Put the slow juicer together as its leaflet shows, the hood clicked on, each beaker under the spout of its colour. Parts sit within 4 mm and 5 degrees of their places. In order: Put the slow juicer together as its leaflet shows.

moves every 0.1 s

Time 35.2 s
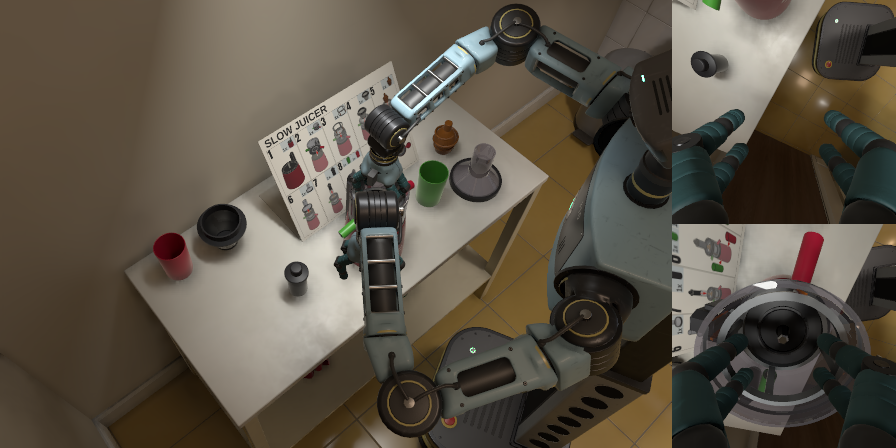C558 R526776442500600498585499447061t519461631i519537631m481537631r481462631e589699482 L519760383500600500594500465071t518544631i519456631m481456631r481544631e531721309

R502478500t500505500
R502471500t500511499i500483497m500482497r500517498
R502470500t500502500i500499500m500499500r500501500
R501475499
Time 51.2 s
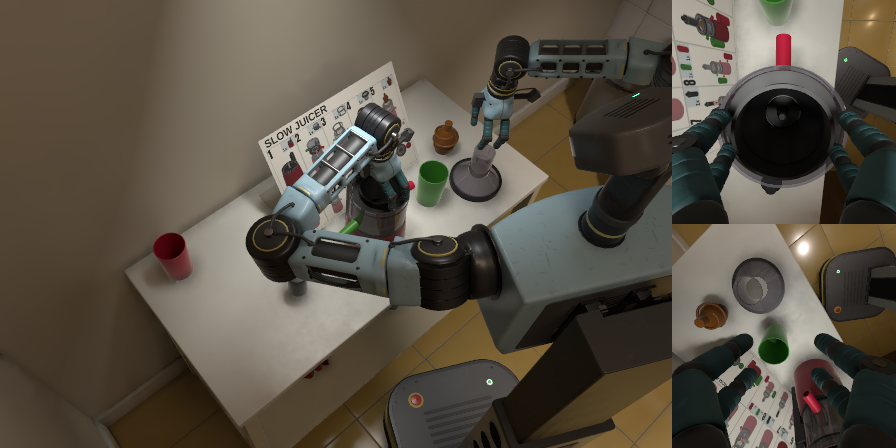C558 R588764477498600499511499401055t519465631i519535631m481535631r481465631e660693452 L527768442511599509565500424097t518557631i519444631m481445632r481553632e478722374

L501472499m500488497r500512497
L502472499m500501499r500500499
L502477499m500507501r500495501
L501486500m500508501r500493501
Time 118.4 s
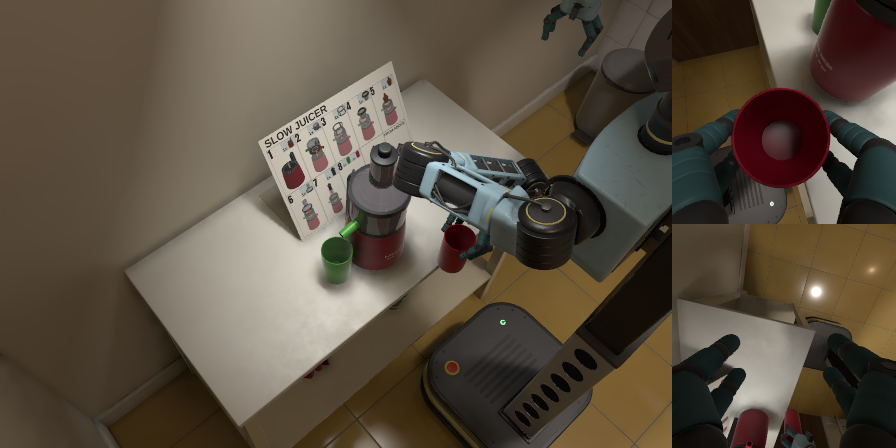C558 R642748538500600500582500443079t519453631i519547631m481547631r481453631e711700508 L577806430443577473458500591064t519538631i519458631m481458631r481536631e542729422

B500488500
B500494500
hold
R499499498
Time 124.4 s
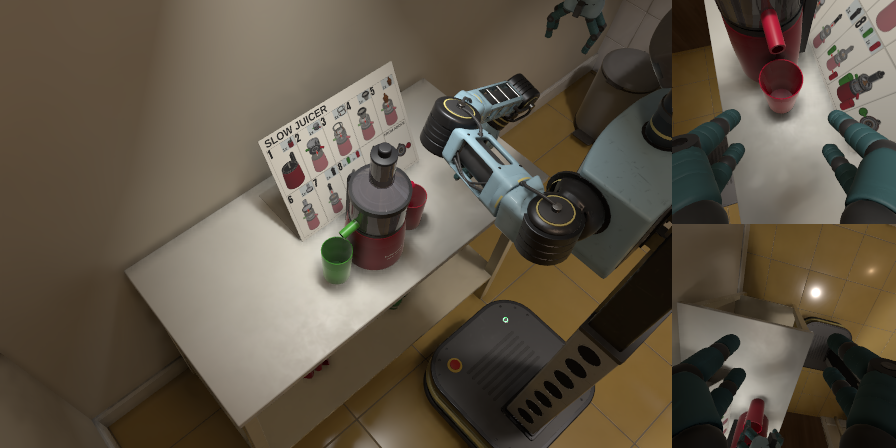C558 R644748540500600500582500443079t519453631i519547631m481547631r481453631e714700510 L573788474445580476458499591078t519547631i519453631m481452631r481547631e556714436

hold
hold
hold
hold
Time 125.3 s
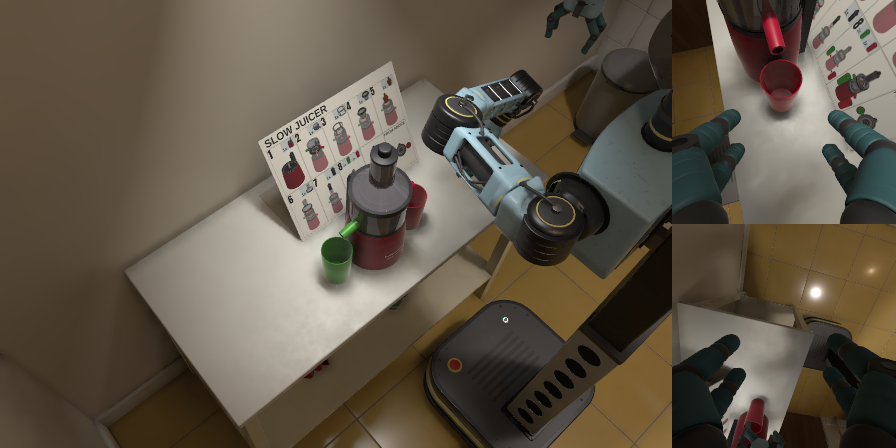C558 R644748540500600500582500443079t519453631i519547631m481547631r481453631e714701510 L574786475445580475458499591078t519547631i519453631m481452631r481547631e556713436

done
